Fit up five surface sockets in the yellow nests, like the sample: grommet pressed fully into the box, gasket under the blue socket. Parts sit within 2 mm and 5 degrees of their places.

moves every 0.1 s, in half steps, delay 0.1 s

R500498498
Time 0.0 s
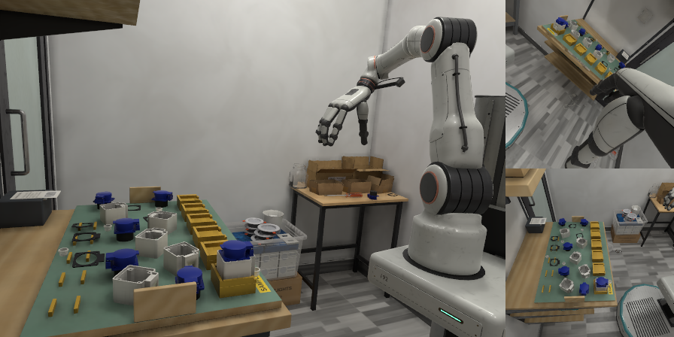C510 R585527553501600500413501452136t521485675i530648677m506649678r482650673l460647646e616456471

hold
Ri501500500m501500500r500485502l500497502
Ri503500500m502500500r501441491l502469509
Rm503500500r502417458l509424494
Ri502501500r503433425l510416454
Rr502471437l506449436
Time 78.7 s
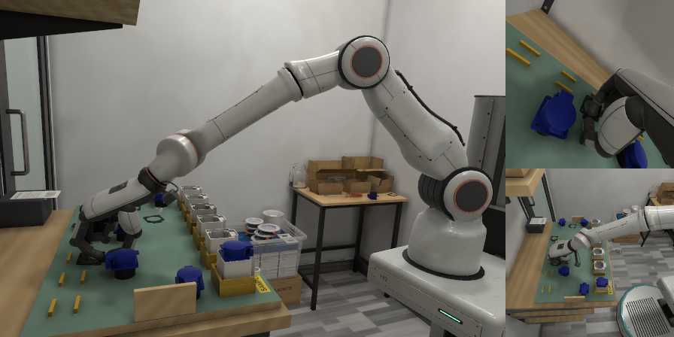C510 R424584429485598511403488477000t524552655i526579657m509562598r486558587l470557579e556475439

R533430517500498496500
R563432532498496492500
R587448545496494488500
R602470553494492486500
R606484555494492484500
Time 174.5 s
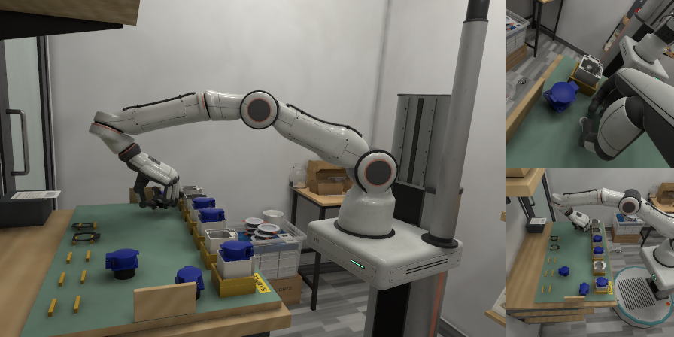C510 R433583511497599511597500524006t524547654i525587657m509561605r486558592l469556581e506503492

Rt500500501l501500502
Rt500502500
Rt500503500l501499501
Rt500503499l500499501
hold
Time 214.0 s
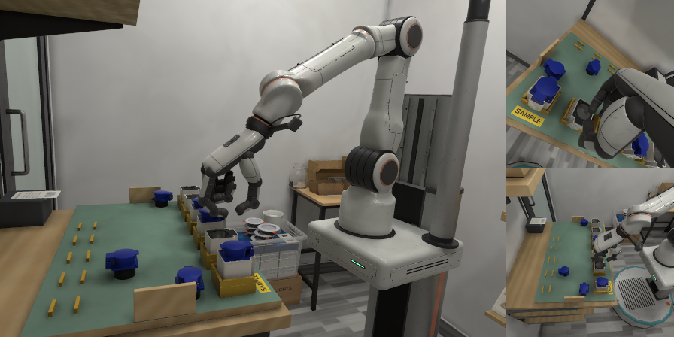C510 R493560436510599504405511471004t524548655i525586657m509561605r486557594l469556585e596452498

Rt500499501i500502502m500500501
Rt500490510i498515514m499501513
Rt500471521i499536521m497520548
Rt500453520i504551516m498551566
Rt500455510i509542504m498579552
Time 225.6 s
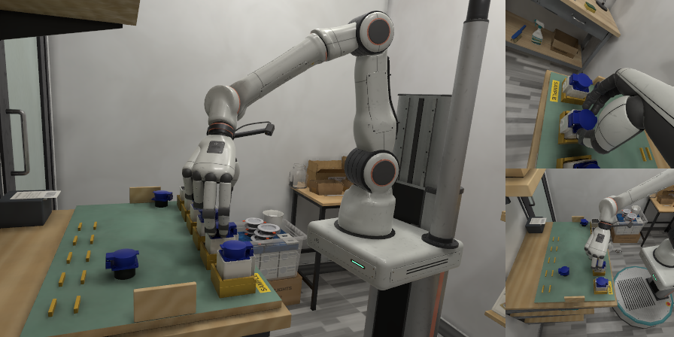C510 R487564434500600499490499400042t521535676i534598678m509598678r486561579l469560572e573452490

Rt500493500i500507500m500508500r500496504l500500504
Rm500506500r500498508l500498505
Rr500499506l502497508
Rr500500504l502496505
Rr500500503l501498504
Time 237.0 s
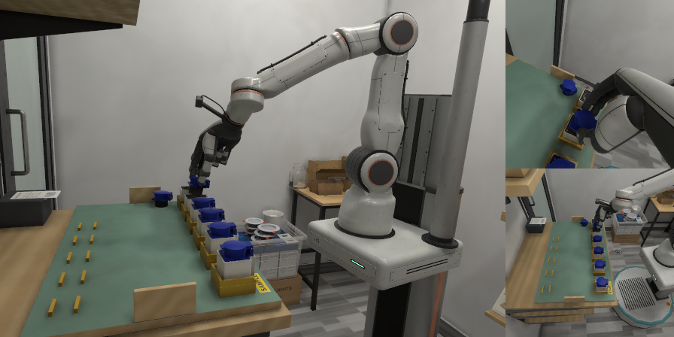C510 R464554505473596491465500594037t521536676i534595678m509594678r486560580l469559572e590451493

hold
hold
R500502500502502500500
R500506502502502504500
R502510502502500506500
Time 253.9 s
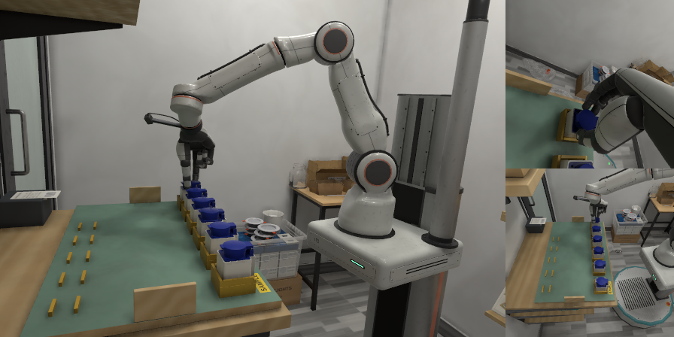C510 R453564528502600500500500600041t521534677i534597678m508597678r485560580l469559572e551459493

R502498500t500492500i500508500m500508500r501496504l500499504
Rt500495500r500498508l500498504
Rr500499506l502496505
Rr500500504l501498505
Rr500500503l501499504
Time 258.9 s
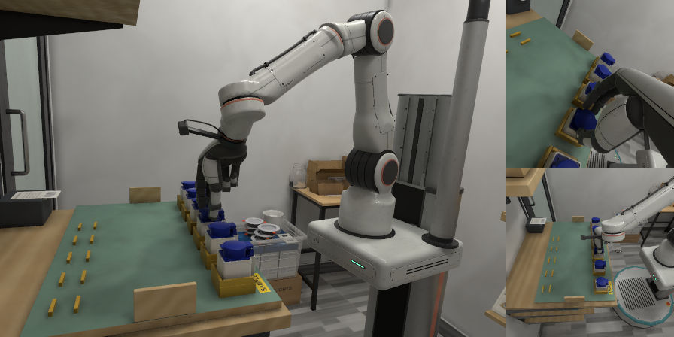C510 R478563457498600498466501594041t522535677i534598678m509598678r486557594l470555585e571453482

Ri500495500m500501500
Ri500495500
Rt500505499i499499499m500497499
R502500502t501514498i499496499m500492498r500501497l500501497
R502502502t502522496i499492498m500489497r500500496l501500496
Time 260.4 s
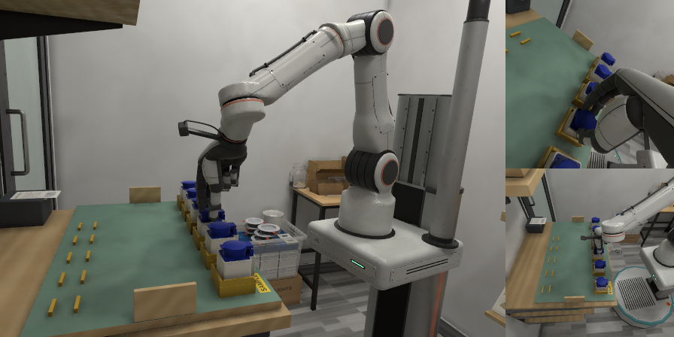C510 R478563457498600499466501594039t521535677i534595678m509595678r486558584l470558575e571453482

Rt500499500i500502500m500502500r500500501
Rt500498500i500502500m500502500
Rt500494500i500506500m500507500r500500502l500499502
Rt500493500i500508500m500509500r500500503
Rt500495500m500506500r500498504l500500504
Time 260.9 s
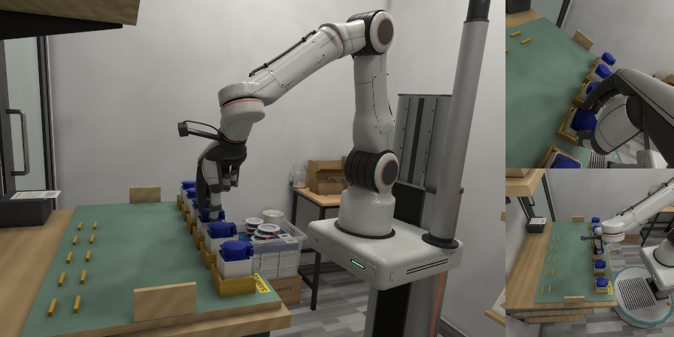C510 R478563457498600499466501594050t521530677i534601678m509602678r487557586l469557577e571453482

Rt500498500r500498504l500500504
Ri499501500r499500503
Rr499500502l500500502
Rr500501502l500500502
Rr500501502
Rr500501502l501499501
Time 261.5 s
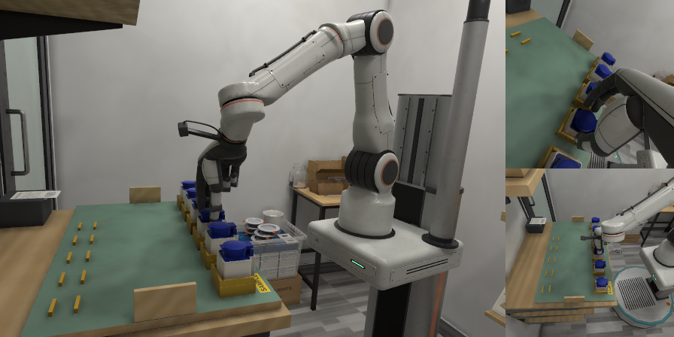C510 R478563457498600499466501594057t521527676i533605678m509606678r486556592l469557583e571453482

R502496502l501499501
R502480502
R500466502t500498500i500503500m500503500
R502466504t500492500i500509500m500508500
R504476514t500488500i500512500m500511500
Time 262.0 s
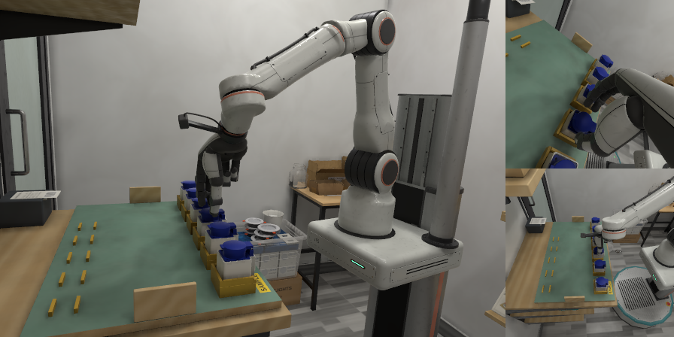C510 R478559457497600498466501594060t521526677i533607678m509608678r486557594l470556584e573453483

R516480556502500498500
R529480599
R538484625
R540492629m500501500
R540496631
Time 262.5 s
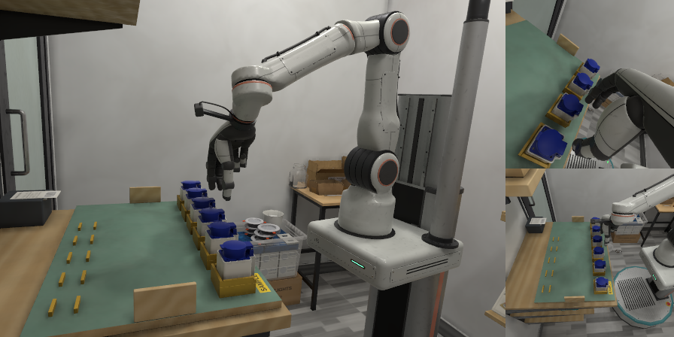C510 R484554479498600498465501594082t521515677i533618678m509617678r486557594l470556584e585451491

R538494629
R538494629504502498500
R538496625506502498500
R533498611
R527496587
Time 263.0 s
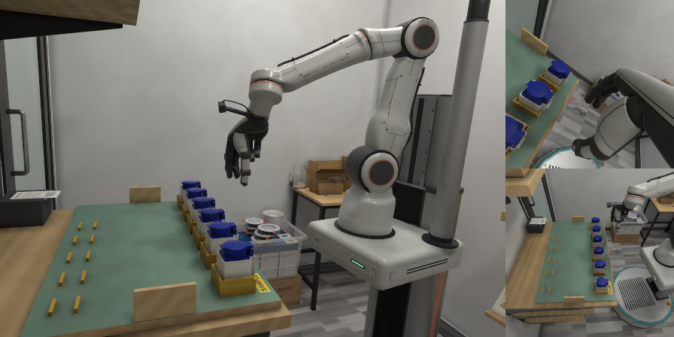C510 R495553516500600499466501594082t521514676i533618678m509618678r486557594l470556584e608453494

R516498552
R504498516
hold
hold
hold
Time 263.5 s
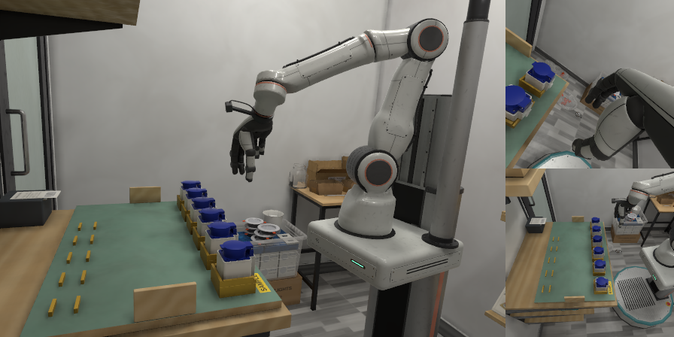C510 R497553522500600500466500594082t521514676i533618678m509618678r486557594l470556584e610454493

hold
R498502500
hold
hold
hold
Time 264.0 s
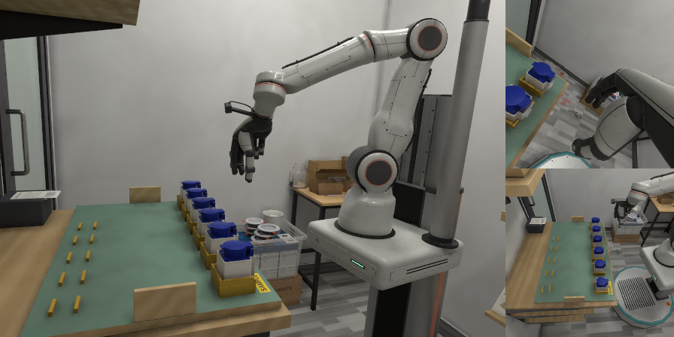C510 R496553522500600501466499594082t521514676i533618678m509618678r486557594l470556584e609454493

hold
Rt500497501i499505501m499493498
Rt500488502i495515502m498474485
Rt500478500i492522500m499449455
Rt501476498i492519498m500455444
Rt501483497i493514496m502477450
hold
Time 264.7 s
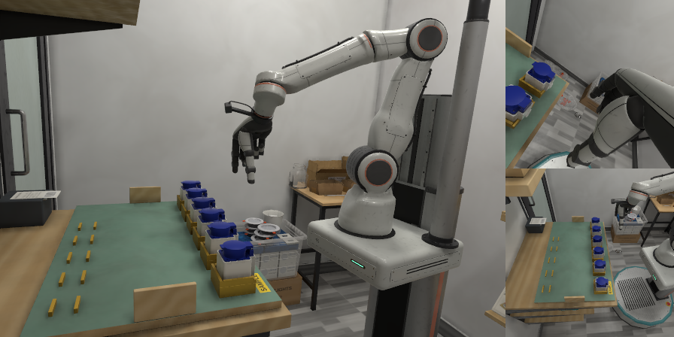C510 R496553522500600501466499594094t521488676i524643678m508563624r486557594l470556584e609454493

Rm501500489
hold
hold
R498514494488518490500t500506502i500495502
R500528486473538483500t500512501i500486502
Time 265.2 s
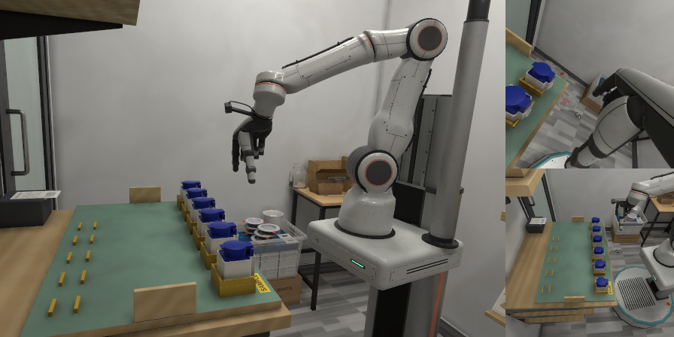C510 R497554522502600497471503596098t522485676i521648676m509562606r486557594l470556584e606453493

R506530484461552475500t500515501i500482502
R518524483457560471500t500511500
R523520479455564471500t500510500i500490500
R523520475455564471500t500512500i500489500
R517518473455564471500t500512500i500489500
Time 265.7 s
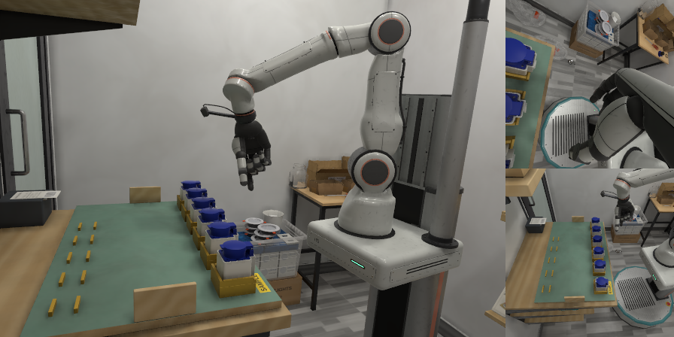C510 R501560515512591460523537590068t522504677i521626678m509562606r486557594l470556584e587451493

R511520472455566471500t500511500i500489499
R505522470455566471500t500509499i500489492
R501522468453564473500t500509495i501488485
R493520470453564475500t500509489i502488481
R487520472453566477500t501509483i502490487
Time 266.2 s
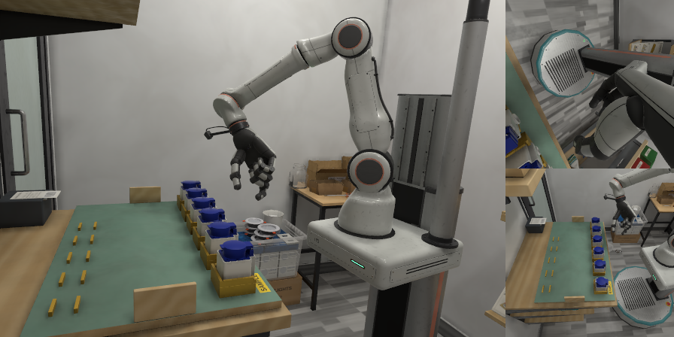C510 R502565505495564423577552537040t522522674i522605666m509562606r486557594l470556584e567454501

R481522477453566477500t500504490i502490494
R475522481451566479500t501505489i501491499
R470522489451568481500t501509494i501488500
R464520497453568481500t501511495i501488500
R462520505453568483500t501509499i501493500
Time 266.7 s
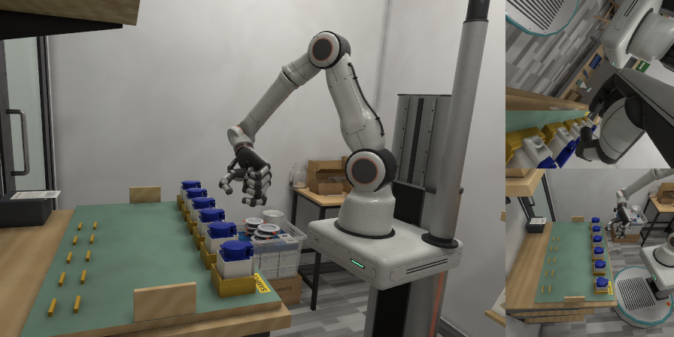C510 R492569499453532418587534464018t523535655i525587657m509562606r486557594l470556584e555460516

R458520513454570485500t501506500i501495500
R459520523454570487500t500509500i500497500
R457524529454568489500t500510500
R457526525464558493500t500506500
R461528517474546495500t501500498i501496498m500500499r500500499
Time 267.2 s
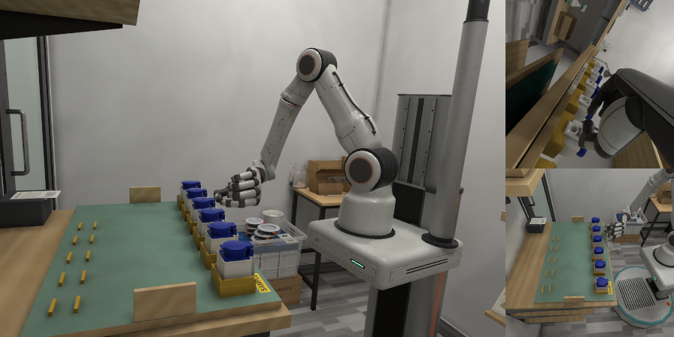C510 R476574507412511454545494411000t524550655i526581657m509562606r486557594l470556584e548471534

R478518509484526496500t500500499i500499500m499500500r500500501
Ri500499500r500500501
Rt500506499i500496498m500500498r500501498l500500499
Rt500502501i500501500m500500501r500501500l500499501
Rt500502500i500499500m500500501l500499500
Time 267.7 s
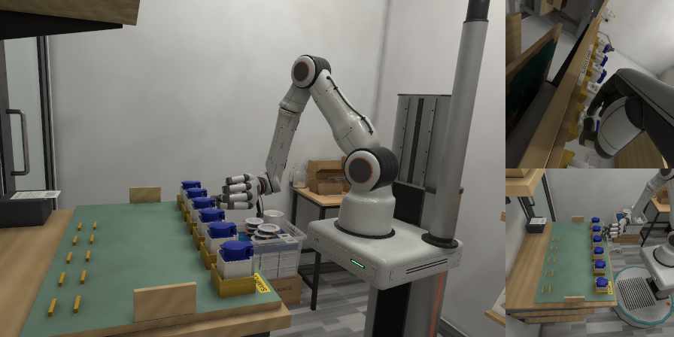C510 R473577509407509464535487407000t525553654i526577655m509562604r486557593l470556584e546474536

Rt501505498i501495498m500500498r500500498l501500498
Rt500501500i500499500m500501500r500499500l501500500
Ri499503501m500500501r500500501
R502498498
hold
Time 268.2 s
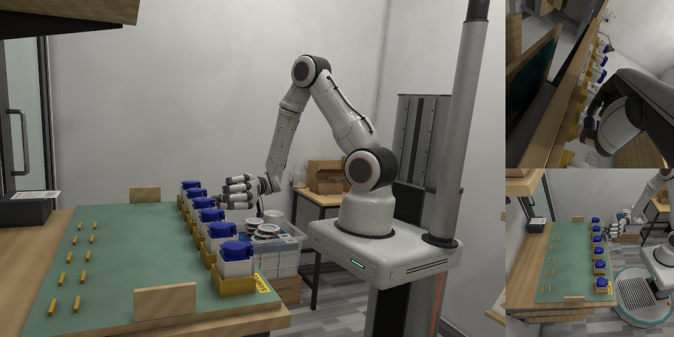C510 R473577508407509464535487407000t525554654i526579656m509562605r486557594l470555584e546474536

hold
R500500498
R498500496i501500500m499500500
R494500496
R492500496
R494500496500502500500i499500500
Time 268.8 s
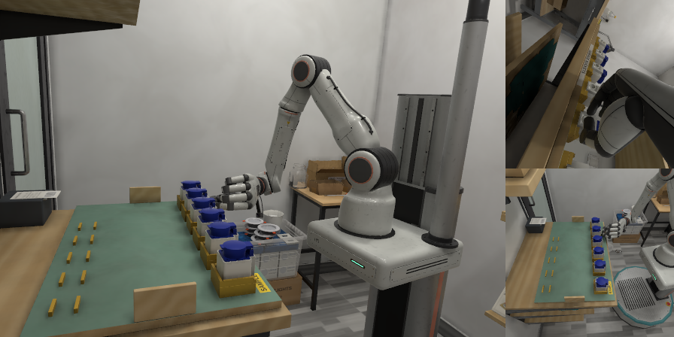C510 R473577508407509464535487407000t525553654i527580657m508562605r486557594l470555584e546474536

R496498496m501500500
R498498496
R496498498
R496500498
R496500498
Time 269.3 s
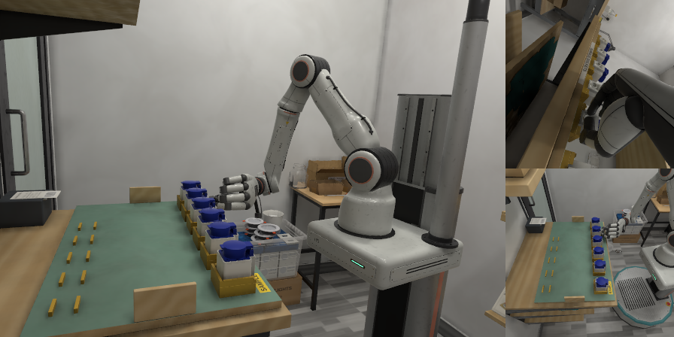C510 R471577507407509465534487407000t525553654i526579656m509561605r486557594l470555584e545474535

R502498498
hold
R500500498
hold
hold
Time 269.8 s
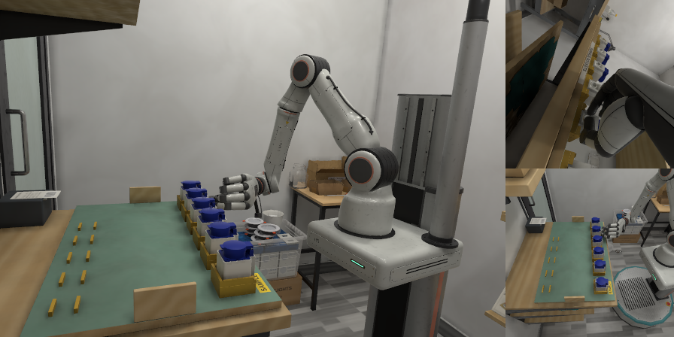C510 R471577507407509465534487407000t525553654i526580656m509561605r486557594l470555584e545474535

R500498500
R504498500
R514498504
R522494507t500495500i499505500
R524480513t500490501i499511500
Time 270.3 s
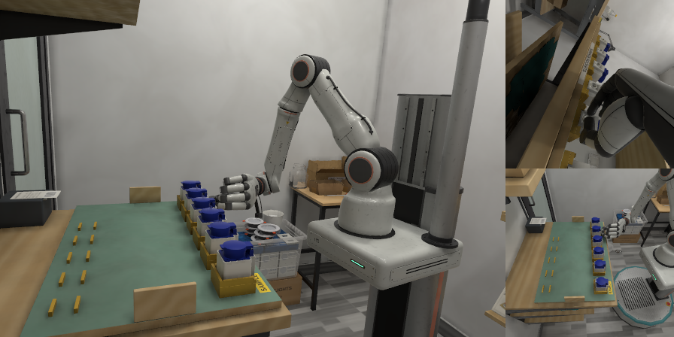C510 R473576508407509465534487407000t525553654i526580657m509561605r486557594l470555584e547473536

R531462523t499485502i498515500
R549440549t499483502i498516500
R562430564t498487502i498512502
R560436562
R541456545i499503502
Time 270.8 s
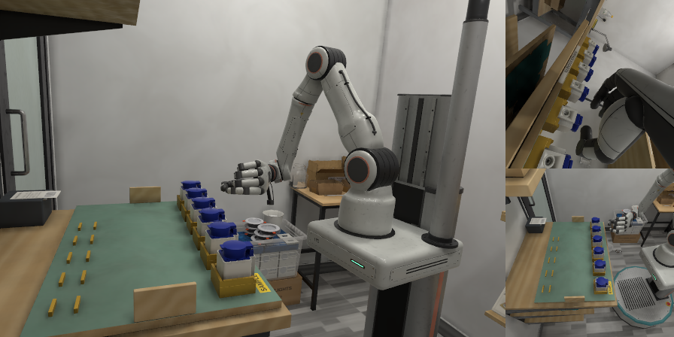C510 R484565518407510465533487407026t523533656i523600657m509561605r486557594l470555584e559466534

R519480521
hold
R498500498
hold
B499502500
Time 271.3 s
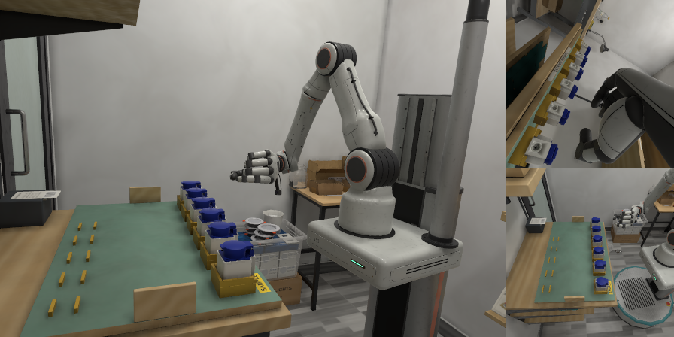C510 R489559524407510465534487407030t522530657i523603659m509561605r486557594l470555584e564464533

B494512500
B487526500
R506496494502500500500 B481539500
R506496496 B478546500
B478546500
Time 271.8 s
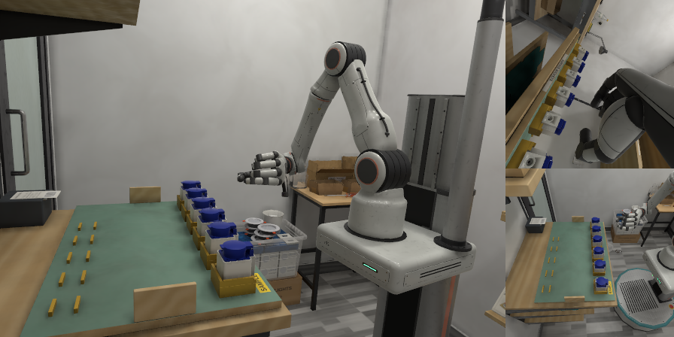C510 R501559516407510465534487407030t522530657i523603659m509561605r486557594l470555584e578464522

B481539500
B486527500
B494512500
hold
hold
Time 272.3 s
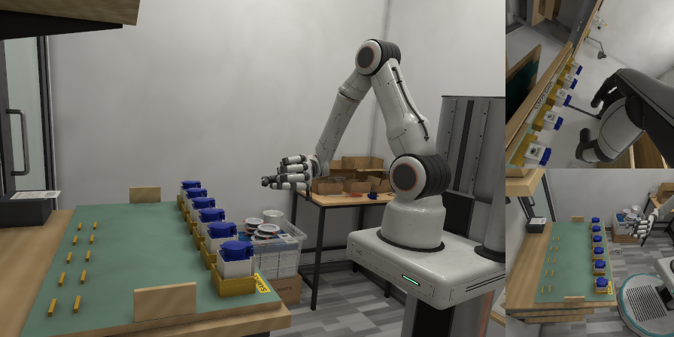C510 R515559506407510465533487407030t522530657i523603659m509561605r486557594l470555584e589464515

hold
hold
R491506476t501503497i501498497
R476516451t502508497i502492497
R464528423t502512498i502488498
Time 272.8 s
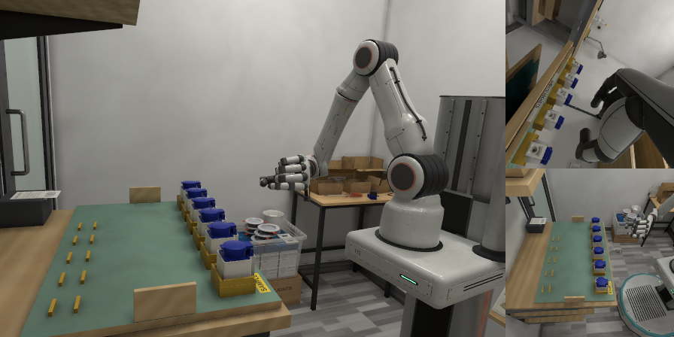C510 R513560505407510465534487407029t523531656i523602658m509561605r486557594l470555584e588464515

R457534407t501509500i501489500
R453536395t500508500i501488500
R451538389t500507500i501488500
R451538391i500495500
R453538397500498500500t500506500i500496500
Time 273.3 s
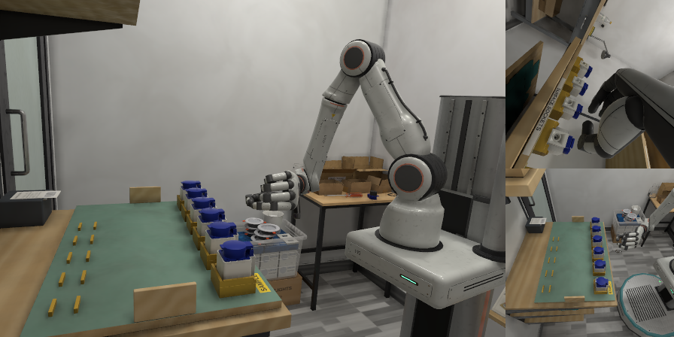C510 R501569480407509465534487407005t524546655i525584657m509561605r486557594l470555584e576466509

R459532417t500496500i500499500
R466526439t500499499i501494498m500500499r500500498l500500499
R479514467t500501500i500499500m499500500r499500500l500501500
R494504490t500506500
Rt500506501r500500501l500500501
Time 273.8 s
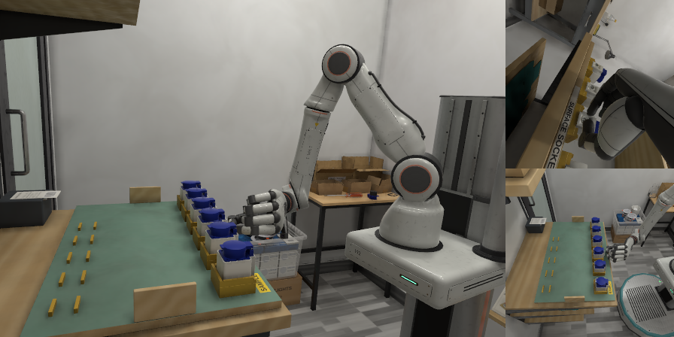C510 R490576460407509464534487407000t524549654i526579656m509561605r486557593l470556584e563471502

Rt501503498i501496498m500501500r500500499l500500499
Rt501507496i502492496m500500496r500500496l501500496
Rt500501500i500501500m500500501r500499500l501500500
Rm500500502r500500502
R500498502
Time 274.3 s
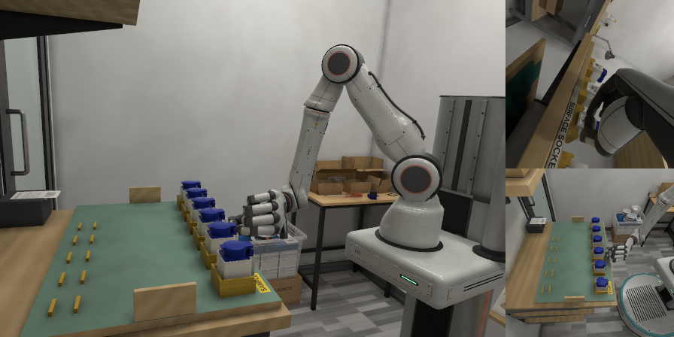C510 R490576461407509464535487407000t525556652i527576655m509561603r486557592l470556582e563471502

Ri499501501l500500501
hold
hold
R498500498
R494500496
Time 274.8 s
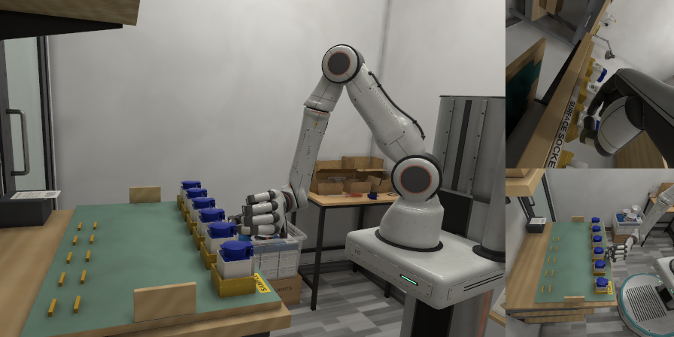C510 R490576461407509464535487407000t525554654i526580657m509562605r486557594l470556585e563471502

R492502494
R494500496
hold
R498498498i501500500m499500500
R496500498
